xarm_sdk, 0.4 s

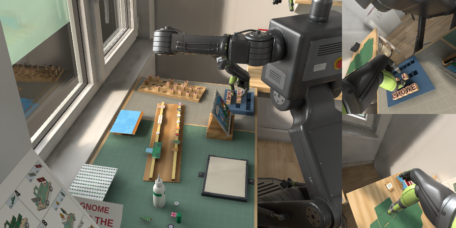R 448 -204 363, 0 0 -100, 100 0 0, 96, tips 15 -12 123, 21 106 124, 4 106 125, -13 107 122, -28 104 102. L 266 108 62, 1 -1 -100, 52 85 0, 12, tips 15 -28 124, 15 -65 125, 7 -45 63, -10 -43 56, -22 -42 51. Base. Camera -885 923 853, 77 -33 -55, -39 -92 1
right.set_servo_cartesian([448.0, -204.1, 363.4, -179.8, -0.1, 90.0])
right.set_gripper_position(850)
right.move_thumb(14.9, -12.0, 123.1)
right.move_index(21.1, 105.6, 124.2)
right.move_middle(3.9, 106.3, 125.3)
right.move_ring(-12.6, 106.7, 121.6)
right.move_little(-28.2, 104.4, 102.2)
left.set_servo_cartesian([266.0, 107.9, 62.3, 180.0, 0.8, 148.4])
left.set_gripper_position(104)
left.move_thumb(14.9, -28.3, 124.3)
left.move_index(15.5, -65.4, 125.2)
left.move_middle(6.8, -44.8, 62.8)
left.move_ring(-10.0, -43.3, 55.5)
left.move_little(-22.0, -41.6, 51.0)
base.move(0.0, 0.0, 0.0)

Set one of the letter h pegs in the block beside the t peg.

right.set_servo_cartesian([447.8, -203.7, 363.5, -179.9, -0.1, 90.0])
left.set_servo_cartesian([311.7, 146.8, 91.3, 179.9, 0.8, 169.2])
left.set_gripper_position(128)
left.move_thumb(14.9, -26.8, 124.3)
left.move_index(15.0, -67.4, 125.2)
left.move_middle(5.9, -43.7, 72.5)
left.move_ring(-9.9, -41.0, 62.9)
left.move_little(-21.0, -39.0, 55.1)
base.move(0.1, 0.0, 0.0)
